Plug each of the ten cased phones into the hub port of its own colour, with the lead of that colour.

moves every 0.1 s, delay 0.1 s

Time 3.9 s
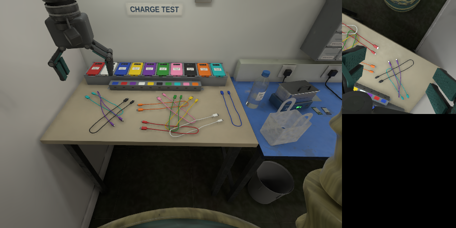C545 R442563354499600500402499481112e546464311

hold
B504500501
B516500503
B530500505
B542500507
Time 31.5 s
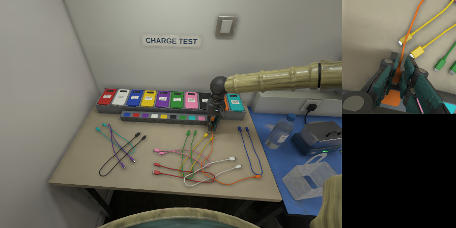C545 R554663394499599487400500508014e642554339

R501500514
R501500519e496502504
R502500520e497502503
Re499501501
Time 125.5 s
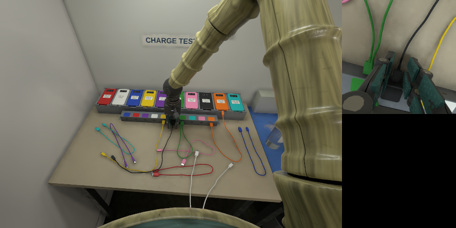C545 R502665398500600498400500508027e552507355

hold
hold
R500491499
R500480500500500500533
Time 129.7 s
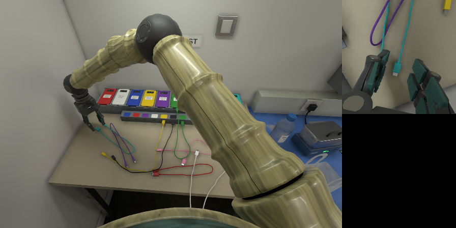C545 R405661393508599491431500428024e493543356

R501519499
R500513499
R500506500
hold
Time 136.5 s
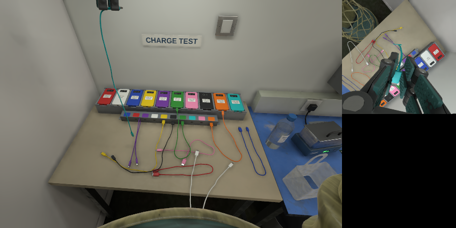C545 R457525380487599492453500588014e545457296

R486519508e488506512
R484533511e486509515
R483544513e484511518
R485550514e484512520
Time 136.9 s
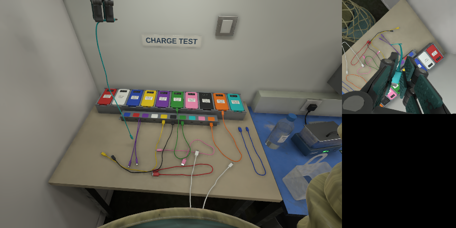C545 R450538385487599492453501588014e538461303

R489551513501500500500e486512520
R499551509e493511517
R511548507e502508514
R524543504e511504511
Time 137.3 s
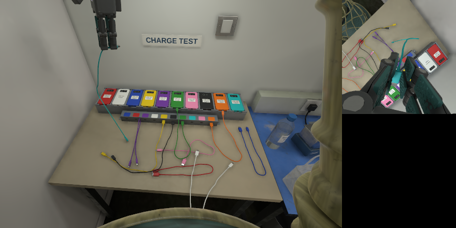C545 R449558389487599493453501588014e535465309

R534539502e518501508
R539536501501500499500e521501506
R541533501e522501505
R541532501e522502506
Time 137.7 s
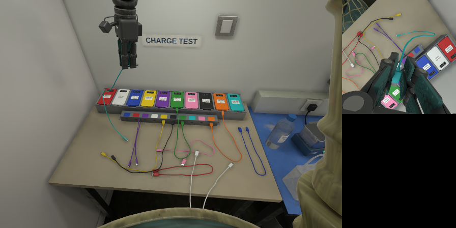C545 R463575391487599494453500588014e542466313

R542533501500500499500e522503507
R542533500500499499500e522504508
R542533500500497499500e523506509
R541532500500492499500e525508512
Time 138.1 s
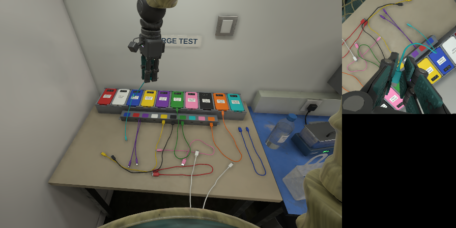C545 R482590391488599493452500588014e552468317

R541533501500486499500e528512515
R540535501501480499500e530515518
R538538500500476499500e531519521
R535539500500472499500e530522523
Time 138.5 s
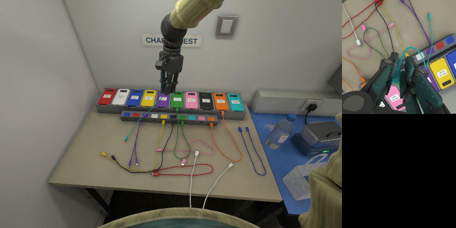C545 R500605391490599492432500574014e565473323

R533541499500469499500e528525524
R530543499501468499500e525527524
R529544499501469500500
R528545500500473500500
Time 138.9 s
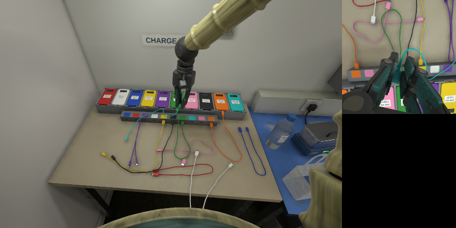C545 R515626391496599489405500530014e580487336

R526545500500478499500
R523547500501487499500e506524519
R520547500501495500500e503524519
R515547500e497524520
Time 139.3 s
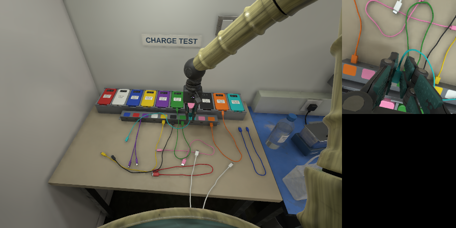C545 R525644391499599489400500509014e584496343

R509545501e491524520
R503536501e490520517
R501524501e491515512
R501511503e496508506
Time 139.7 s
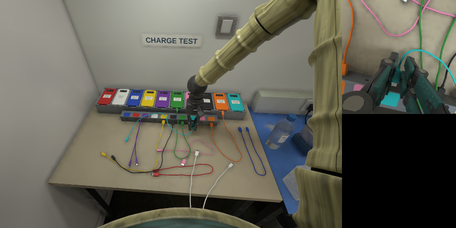C545 R528662391499599488400500508014e581506351

R500503504e500504502
R500499503e500502501
hold
hold
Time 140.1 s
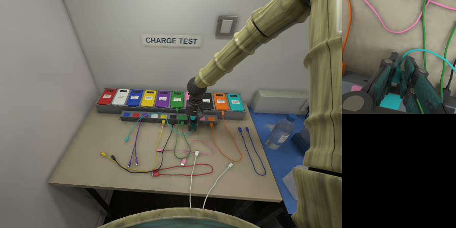C545 R528664393499599489400500509014e580508353

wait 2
R499501500
R498501500
R498500501
R499500502
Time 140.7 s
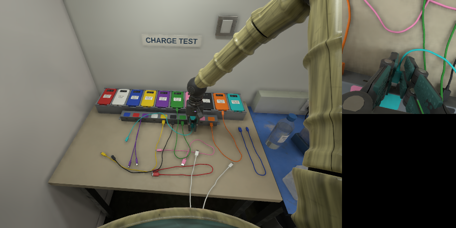C545 R528664393499599489400500509014e580509353

R500500502
R500500502
R500500503
R500500505
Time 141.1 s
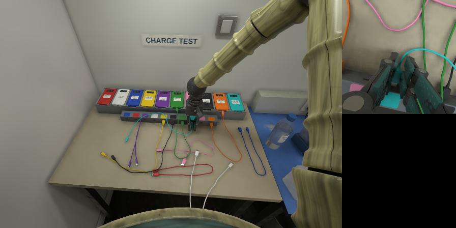C545 R528664394499599489400500509014e580509354

R501500507
R501500509
R501501509
R500501509502500500500
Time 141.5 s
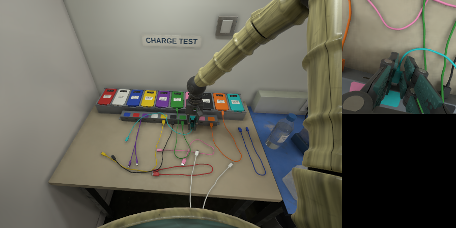C545 R528664395499599487400500508014e581510355

R500501508
hold
R500501508
R501500514
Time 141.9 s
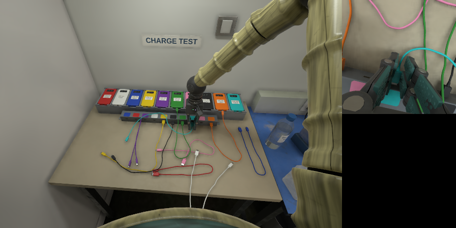C545 R528664396499599488400500508014e581510355

R501500519
R501500520e501504502
R501501517e499500500
R500501509e496495498
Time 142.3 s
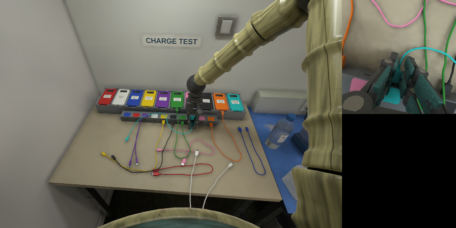C545 R528664397499599485400500508014e582512356

R500501503504500500512e494492497
R500500501e494493497
Re496496499
hold
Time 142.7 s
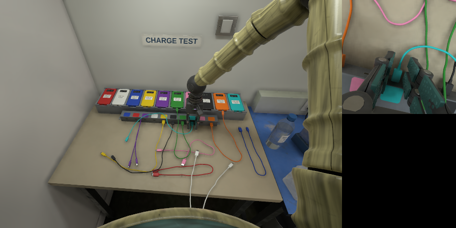C545 R528664396499599488400500508027e581510354

hold
hold
hold
R500491500
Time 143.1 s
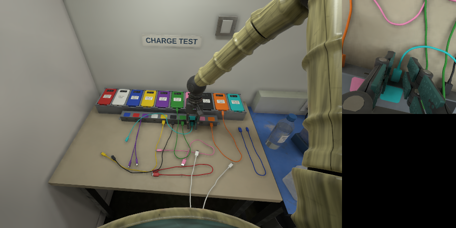C545 R528664397499599489400500508027e581510354

R499480499500500500533
R499467499500498500500e511482485
R497458499500494500500e514480482
R485459497500482500500e508484486
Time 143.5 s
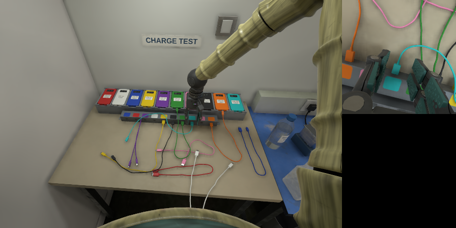C545 R528651397499599489400499504060e585503348

R471467495500470499500e498491494
R459482494499461499500
R454496493499457500500
R454503492499455500500
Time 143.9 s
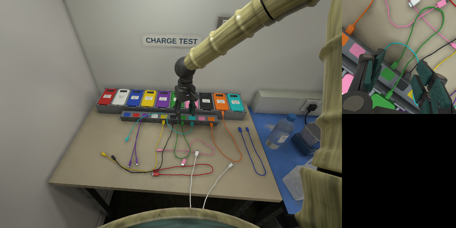C545 R515642394505599490409500459060e583501347

R457503492499455500500e478513514
R458502492499456500500e481514513
R460502493500456500500e481513512
R461503493500455501500e480512510
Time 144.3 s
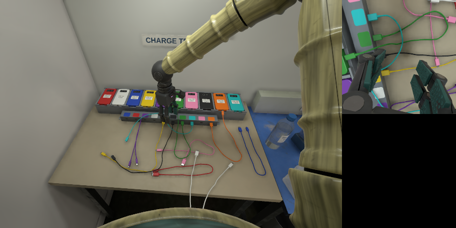C545 R496642391510599495455500410060e572506353

R461503493500456501500e480512510
R461502493500456500500e480512509
R460501494500455500500e480513509
R459503493499455500500e480514509
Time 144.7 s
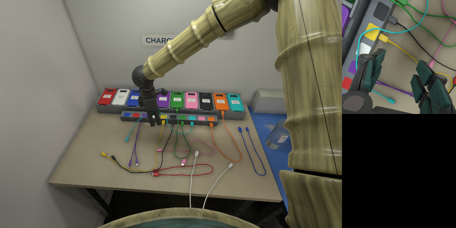C545 R477644388511599503530500405060e561513359

R458503492500456500500e479514508
R456507492500456500500e476517509
R454511492500456501500e474520510
R457520493500461501500e473523510
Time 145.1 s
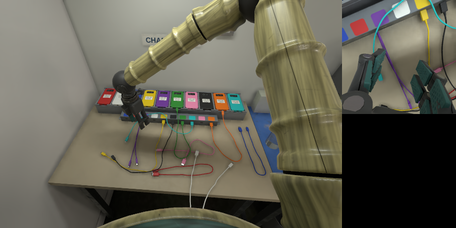C545 R458646385507599510583500445060e550520363

R463526493500468501500e474526510
R472523495500478501500e478521507
R482516496500488501500e485514504
R492508498500495500500e493507502
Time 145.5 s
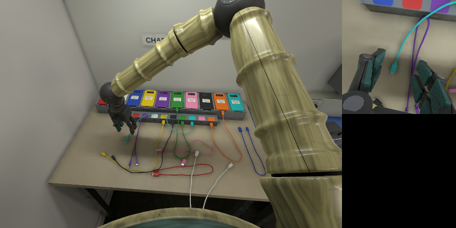C545 R445656383503599511597500477060e541529366

Re499503501
hold
hold
hold
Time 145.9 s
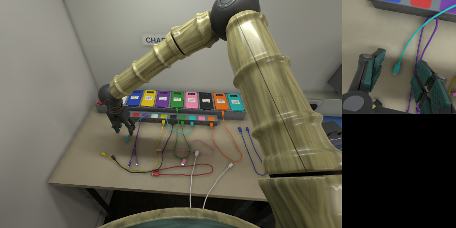C545 R444656383503599511598500478060e540530366

hold
R501509499500502500462
R502518498500504500500
R501524498500505500500
R501523499500504500500e493513504
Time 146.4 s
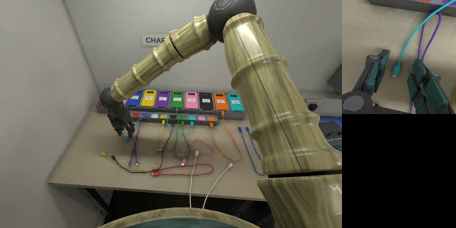C545 R445661382503599511597500474034e539531367

R501518499e497512504
R501512500
R500505500
hold
